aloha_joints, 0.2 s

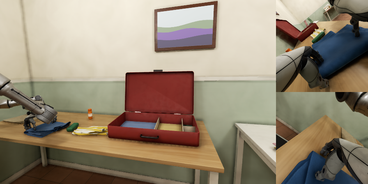R joints 32 33 -60 115 54 -65 -18, 464 -20 29, 0 -6 -100, 2 100 -6, 64, tips 12 11 134, 25 91 135, 6 92 136, -11 91 131. L joints 45 14 -41 69 73 -67 -53, 655 -23 29, -1 -8 -100, 2 100 -8, 64, tips 12 -11 134, 25 -91 135, 7 -91 135, -11 -92 131. Torso joints 815. Base. Camera -457 -1276 509, 95 28 -14, 28 -96 -2
[0.794, 0.252, -0.708, 1.206, 1.269, -1.178, -0.934, 0.62, 0.012, -0.011, 0.134, 0.025, -0.091, 0.135, 0.007, -0.091, 0.135, -0.011, -0.092, 0.131, 0.555, 0.582, -1.039, 2.003, 0.939, -1.131, -0.313, 0.62, 0.012, 0.011, 0.134, 0.025, 0.091, 0.135, 0.006, 0.092, 0.136, -0.011, 0.091, 0.131, 0.815, 0.000, 0.000, 0.000]

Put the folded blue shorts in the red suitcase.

[0.794, 0.248, -0.709, 1.195, 1.269, -1.174, -0.942, 0.62, 0.012, -0.011, 0.134, 0.025, -0.090, 0.135, 0.007, -0.091, 0.135, -0.011, -0.092, 0.131, 0.555, 0.582, -1.039, 1.998, 0.941, -1.128, -0.317, 0.62, 0.012, 0.011, 0.134, 0.025, 0.091, 0.135, 0.006, 0.092, 0.135, -0.011, 0.091, 0.131, 0.815, 0.000, 0.000, 0.000]
